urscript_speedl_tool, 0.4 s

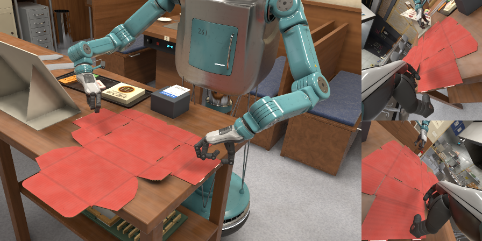R -284 584 1087, -1 99 -11, 48 -10 -87, 28, tips 16 17 107, 16 77 108, 6 43 74. L 132 583 803, -10 99 -5, 99 9 -13, 28, tips 17 -17 107, 16 -77 108, 6 -44 75. Base. Camera 630, 3 48 87, 100 -6 0

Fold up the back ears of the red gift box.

speedl(in_tool([0.003, -0.027, 0.024, 0.00, 0.02, -0.06]), a=5) # right
rq_move(180) # right
set_thumb([0.000, 0.000, 0.000]) # right
set_index([0.000, 0.000, 0.000]) # right
set_middle([0.000, 0.000, 0.000]) # right
speedl(in_tool([0.004, 0.024, 0.024, 0.01, 0.02, 0.06]), a=5) # left
rq_move(179) # left
set_thumb([0.000, 0.000, 0.000]) # left
set_index([0.000, 0.000, 0.000]) # left
set_middle([0.000, 0.000, 0.000]) # left
set_base([0.000, 0.000, 0.000])
